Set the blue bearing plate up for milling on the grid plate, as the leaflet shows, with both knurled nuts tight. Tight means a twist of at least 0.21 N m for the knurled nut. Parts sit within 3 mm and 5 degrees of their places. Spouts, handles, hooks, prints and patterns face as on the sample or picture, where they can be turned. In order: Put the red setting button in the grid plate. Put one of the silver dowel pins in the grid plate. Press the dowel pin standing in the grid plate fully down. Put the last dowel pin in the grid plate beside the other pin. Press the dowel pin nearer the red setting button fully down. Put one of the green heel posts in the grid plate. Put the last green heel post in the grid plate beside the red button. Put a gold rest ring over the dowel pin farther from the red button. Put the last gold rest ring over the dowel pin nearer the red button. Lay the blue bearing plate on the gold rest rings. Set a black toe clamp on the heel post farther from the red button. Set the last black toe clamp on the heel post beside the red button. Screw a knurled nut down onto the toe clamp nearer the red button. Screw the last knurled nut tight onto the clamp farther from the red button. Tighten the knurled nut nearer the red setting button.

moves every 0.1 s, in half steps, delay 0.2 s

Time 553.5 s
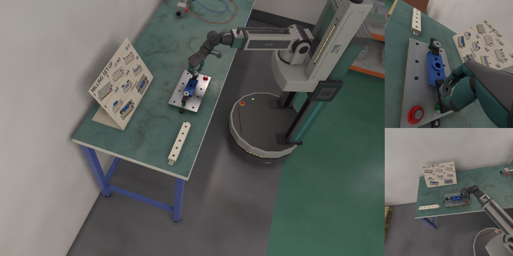C556 R530832571501600500417500445023t515528621i523566623m505565623r492530574l483531565e576783595

R498498501500538500500r500499496l501500497
R498500501500546500500t504526490i498486496m500486494r500499496l501500497
R498500501500548500500t507529488i498485496m500484493r500499496
R500498503502548499500t510532486i498484495m499482492r500499496l500500498
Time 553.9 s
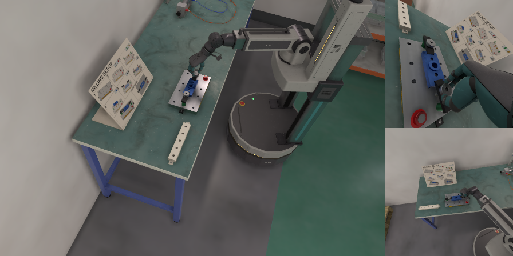C556 R530832571501600500407501462023t512527622i523565623m506565623r492529570l484530560e578783592

R500498503502548499500r500500496l500501499
R500498503500548500500l500501499
R500498503500550500500t513531486
R500498503500550500500
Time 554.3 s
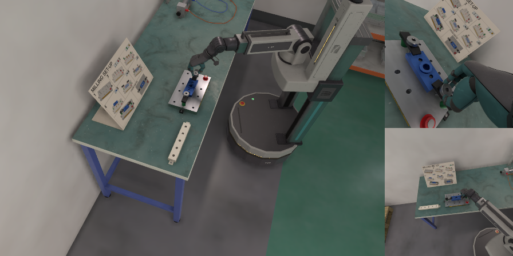C556 R530832571501600500400501497021t509528621i525564623m505565623r492528566l483530557e581783584

R500498503500546500500t518531486m500481491r500501497
R500500503500490500500t520532486m500480491
Rt522531485i496485495
hold
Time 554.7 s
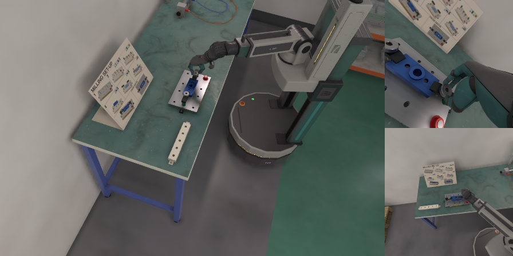C556 R530832571500600500403500526020t505529620i526563622m506565623r492529565l483531557e581783577

hold
Rt519532485i495483495
Rt514523491i496487496m499487494r500500499
R497498497t505507498i499496499m500496498
Rt500499500i500501500m500501500r499500500l499500500
R499496498r499500500l500500499
